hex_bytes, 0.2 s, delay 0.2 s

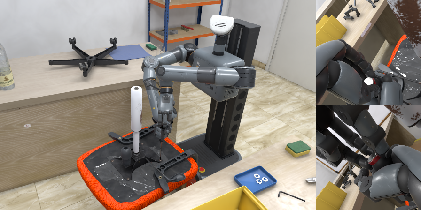R 74 759 922, 44 0 -90, -90 -1 -44, 0, tips 39 59 104, 24 37 63, 6 34 61, -13 34 57. L 41 720 977, 0 100 -2, -1 2 100, 14, tips 20 -32 123, 25 -61 124, 6 -63 125, -14 -43 57. Camera 1584, 2 54 84, 100 -3 0

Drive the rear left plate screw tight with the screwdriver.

80481E8017918027FBFFF8008008008008008008008038108008008008068027FF7F47FA833FFF7F08007FF800800800800800800800800800
